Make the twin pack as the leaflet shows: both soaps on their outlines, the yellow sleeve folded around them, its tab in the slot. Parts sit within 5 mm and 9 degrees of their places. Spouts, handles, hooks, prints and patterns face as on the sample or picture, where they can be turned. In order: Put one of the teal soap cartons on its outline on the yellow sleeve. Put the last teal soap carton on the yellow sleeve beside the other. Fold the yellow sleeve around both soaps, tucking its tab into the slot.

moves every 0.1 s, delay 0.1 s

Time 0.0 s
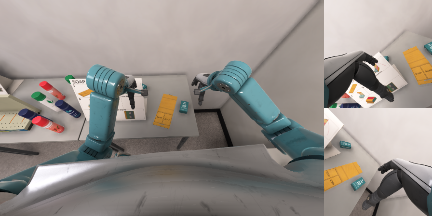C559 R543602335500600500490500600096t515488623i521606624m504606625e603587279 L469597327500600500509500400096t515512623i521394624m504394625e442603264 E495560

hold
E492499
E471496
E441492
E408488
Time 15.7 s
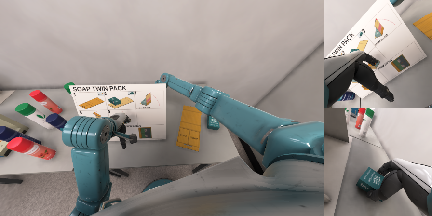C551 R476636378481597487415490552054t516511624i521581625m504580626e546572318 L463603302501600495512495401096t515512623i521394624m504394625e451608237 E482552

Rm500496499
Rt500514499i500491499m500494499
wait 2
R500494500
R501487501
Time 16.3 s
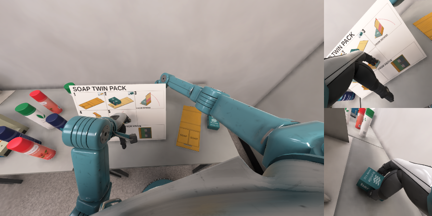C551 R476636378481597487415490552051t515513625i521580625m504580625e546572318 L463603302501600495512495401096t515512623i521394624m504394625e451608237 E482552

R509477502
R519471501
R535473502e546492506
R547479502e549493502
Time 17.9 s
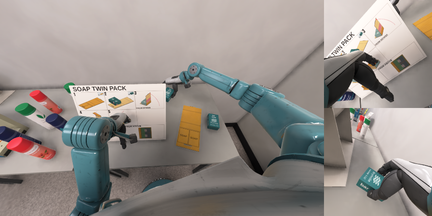C551 R512619375481597487414490550051t516513624i521579625m504580625e587568315 L463603302501600495512495401096t515512623i521394624m504394625e451608237 E482552

R534503454499494500500
R530503451499493501500e541488473
R526504450499493500500e538484473
R524504449500493500500e534482473
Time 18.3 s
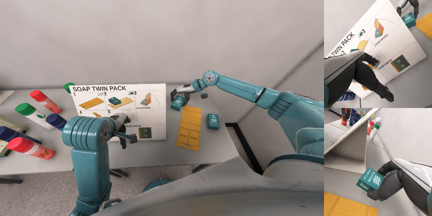C551 R527621356482597486410489543051t516513624i521579625m504580625e607565304 L463603302501600495512495401096t515512623i521394624m504394625e451608237 E482552

R522504447499492500500
R522504447499492500500t500514498
R521506448499493500500
R521507449499494500500
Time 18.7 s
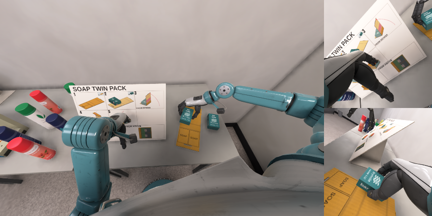C551 R537622334484597484406490533051t516513624i521579625m504580625e620557292 L463603302501600495512495401096t515512623i521394624m504394625e451608237 E482552

R518509454499496500500
R515511462500497500500
R510512475500497500500
R505511487
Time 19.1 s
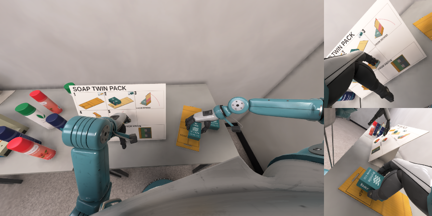C551 R545626315485597483404490527051t515513624i521579625m504580625e627547284 L463603302501600495512495401096t515512623i521394624m504394625e451608237 E482552

R502507496
hold
hold
hold
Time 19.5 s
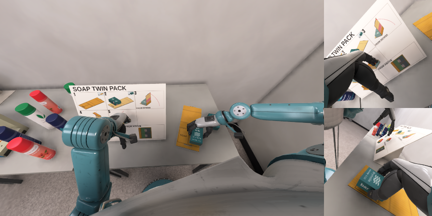C551 R546629312485597483404490526051t515513624i521579625m504580625e627547283 L463603302501600495512495401096t515512623i521394624m504394625e451608237 E482552

R499503501
R498507501
R498510500
R499511500
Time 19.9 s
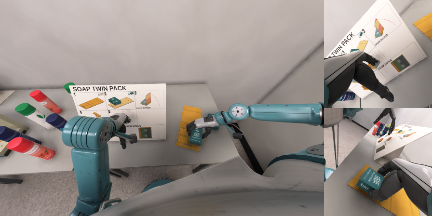C551 R545631312485597483404490526051t515513624i521579625m504580625e627549284 L463603302501600495512495401096t515512623i521394624m504394625e451608237 E482552

R500510500
R500507500t500511499i500493499m500496499
R501504501t500504500i500498500m500499500
Rt500499500i500501500m500501500
